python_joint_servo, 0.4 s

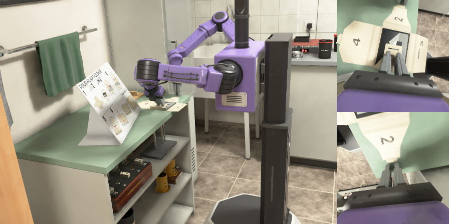R joints 133 40 36 113 92 71 -54, 462 -217 16, 0 -4 -100, 100 -6 0, 12. L joints 106 33 63 103 113 46 -55, 475 -14 30, -2 -59 -81, -100 5 -1, 15. Torso joints 651. Base. Camera -294 1541 626, 40 -85 -35, -91 -40 -8
right.servo_j([2.314, 0.693, 0.626, 1.972, 1.613, 1.246, -0.949])
right.gripper.move(0.012)
left.servo_j([1.858, 0.581, 1.104, 1.801, 1.966, 0.806, -0.956])
left.gripper.move(0.015)
torso.move(0.651)
base.move(0.000, 0.000, 0.000)

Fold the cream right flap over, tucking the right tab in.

right.servo_j([2.301, 0.694, 0.627, 1.964, 1.615, 1.237, -0.950])
left.servo_j([1.849, 0.572, 1.099, 1.793, 1.964, 0.799, -0.954])
